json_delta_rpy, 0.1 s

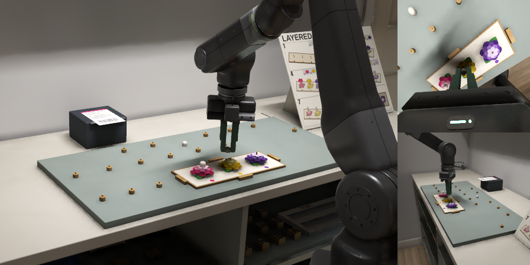R 410 -350 74, 0 0 -100, -96 -29 0, 13. Base. Camera 119 992 597, 25 -91 -34, -96 -28 5

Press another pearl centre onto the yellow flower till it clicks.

{"arm": {"position": {"x": -2.8, "y": 2.0, "z": -1.3}, "grip": 0.00}}
